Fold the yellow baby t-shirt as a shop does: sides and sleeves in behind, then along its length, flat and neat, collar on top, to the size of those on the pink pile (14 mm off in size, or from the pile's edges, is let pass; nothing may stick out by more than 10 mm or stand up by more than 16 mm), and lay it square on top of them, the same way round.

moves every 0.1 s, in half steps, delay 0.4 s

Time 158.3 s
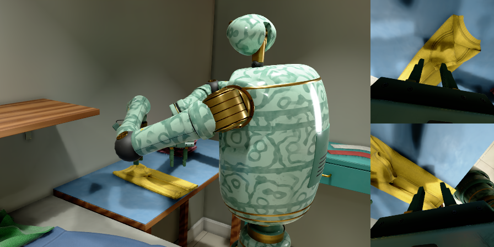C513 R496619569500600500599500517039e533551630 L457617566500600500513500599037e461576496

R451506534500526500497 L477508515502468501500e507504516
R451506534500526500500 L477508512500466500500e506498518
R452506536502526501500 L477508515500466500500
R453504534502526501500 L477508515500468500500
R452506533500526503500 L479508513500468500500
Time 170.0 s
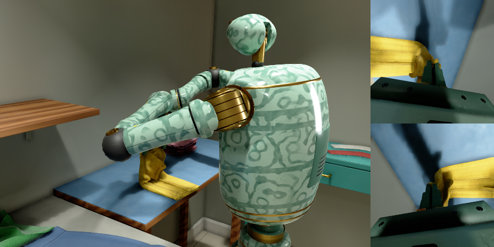C513 R480604578471594518574534442003e532538630 L463604557470594518426465557005e456570482

R521518484498500496500 L521518484498500496500
R521524484497498495500 L520524483497500495500
R521524484497498495500 L520524483497500495500
R521524484498500496500 L521522484495500496500
R521522484498500496500 L521522484495500496500
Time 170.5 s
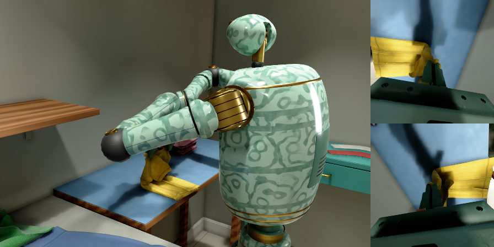C513 R487605574471594518574534442003e531536629 L470605552471594517426466558005e456570480

R521522484497500495500 L521524484497500495500
R522524482497500495500 L521524484498500496500
R521524484498500496500 L521524484498500496500
R520520485497500497500 L521522484497500495500e510520491
R513512490 L513512490
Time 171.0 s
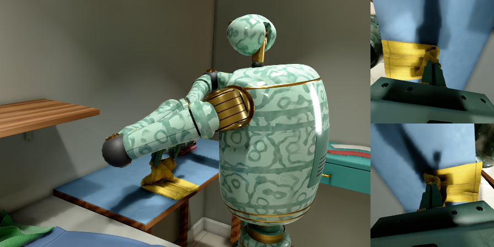C513 R492611569476596515576528441003e530540627 L475611548475596514424471559005e457573478

hold
hold
hold
R499488502502500501500 L497488500500500503500
R497478503503500503500 L497478500502500504500
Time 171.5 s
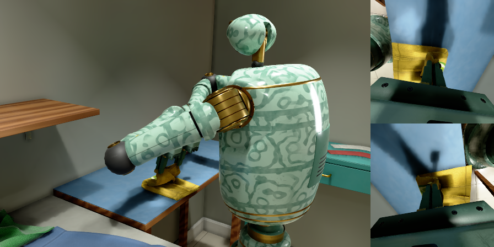C513 R497617566479597513577525441003e529544626 L480617544478597513423475559005e459578475

R499474502503500503500 L499474502502500504500
R499474502502500504500 L497472503502500504500
R497472503503500505500 L497472503503500505500
R497472503 L496474502
R499474502503500503500 L497474500503500503500
R499474502503500505500 L499474502502500504500
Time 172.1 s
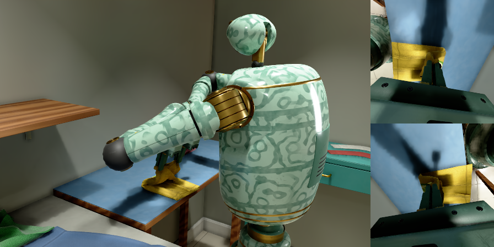C513 R496613566477596514576527441003e528541626 L479613545476596514424473559005e458574476

R499474502503500505500 L499474502502500504500
R497476503502500504500 L499476502502500504500
R499484502 L497484500
R500494500
hold
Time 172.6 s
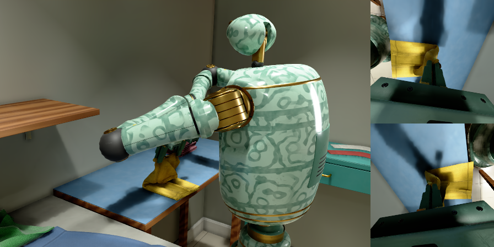C513 R495606567473595516575531442003e529534625 L479606545473595516425469558005e455568478

hold
hold
L501500498502500501500
hold
hold
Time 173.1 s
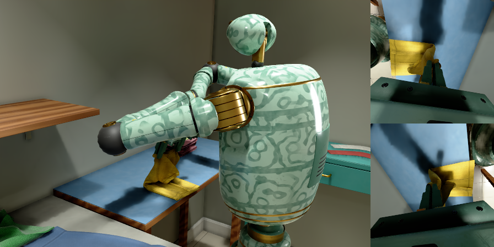C513 R495602567472594517574533442003e529532625 L478602546471594517426467558005e454565479

hold
hold
hold
hold
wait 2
R492498506 L492496506e503508503
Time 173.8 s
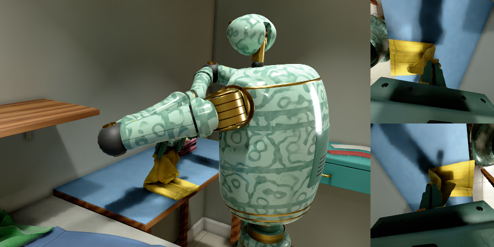C513 R495602567472594517574533442003e529532625 L478602546471594517426466558005e454565478

R484496513 L483494514
R482494516 L480496517
R482494516 L482496516
R483494514 L483494514
R482496516 L481494513
R482496516 L481496513
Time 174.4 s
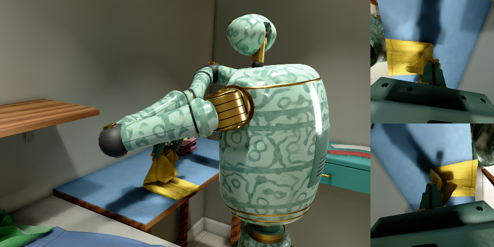C513 R493602569472594517574533442003e530532626 L476602548471594517426466558005e454566479

R483496514 L483496514
R489496507 L490496509
R497498500502500501500
R501498498
hold
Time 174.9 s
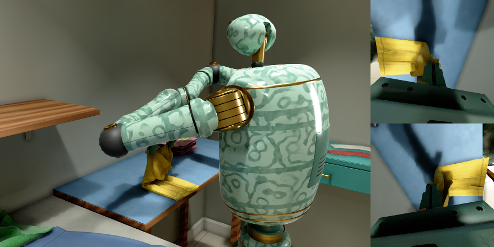C513 R488601573472594517574533442003e531533628 L471601551471594517426466558005e455567480

hold
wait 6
R503500500 L503500497
R509510495498500499500 L509510492498500499500
R517520488 L517520488
R521524484500500497500 L521524487498500496500
